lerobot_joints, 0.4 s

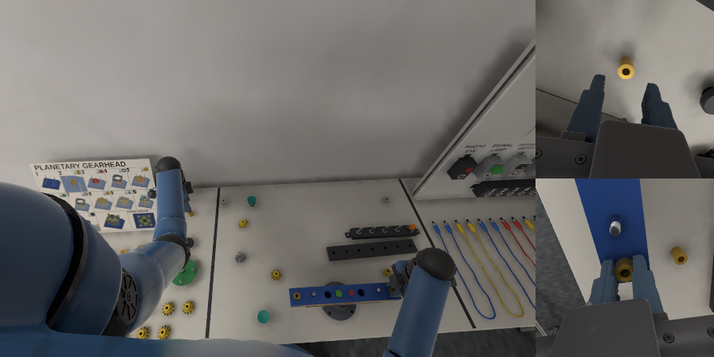R joints 12 -2 108 1 -107 -123, 409 -280 118, -1 2 -100, 93 38 0, 18. L joints 35 24 66 0 -91 -87, 493 501 82, 0 0 -100, -80 -60 0, 40. Torso joints 838. Base. Camera 102 24 908, 59 20 -78, 32 -95 0
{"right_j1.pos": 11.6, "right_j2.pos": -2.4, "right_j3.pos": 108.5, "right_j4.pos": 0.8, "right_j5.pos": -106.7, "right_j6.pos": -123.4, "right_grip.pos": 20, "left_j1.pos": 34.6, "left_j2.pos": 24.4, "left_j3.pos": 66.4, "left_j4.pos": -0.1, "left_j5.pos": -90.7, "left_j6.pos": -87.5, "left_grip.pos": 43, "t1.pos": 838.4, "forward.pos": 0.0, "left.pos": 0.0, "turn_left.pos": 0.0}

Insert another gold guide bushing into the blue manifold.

{"right_j1.pos": 11.6, "right_j2.pos": -2.4, "right_j3.pos": 107.6, "right_j4.pos": 0.8, "right_j5.pos": -105.8, "right_j6.pos": -123.4, "right_grip.pos": 36, "left_j1.pos": 34.6, "left_j2.pos": 24.4, "left_j3.pos": 66.4, "left_j4.pos": -0.1, "left_j5.pos": -90.7, "left_j6.pos": -87.4, "left_grip.pos": 43, "t1.pos": 838.4, "forward.pos": 0.0, "left.pos": -0.1, "turn_left.pos": 0.0}
